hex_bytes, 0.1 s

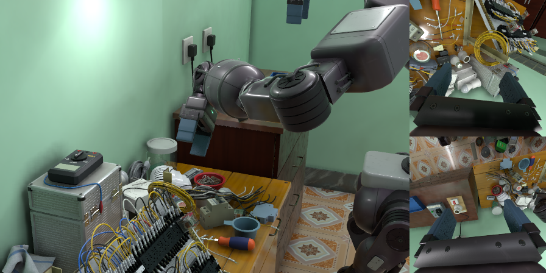R 257 211 1458, 0 100 0, -33 0 -94, 94. L -19 471 1164, -24 77 -59, -29 -64 -71, 94. Camera 720, 1 36 93, 100 -2 0

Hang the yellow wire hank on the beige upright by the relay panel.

done
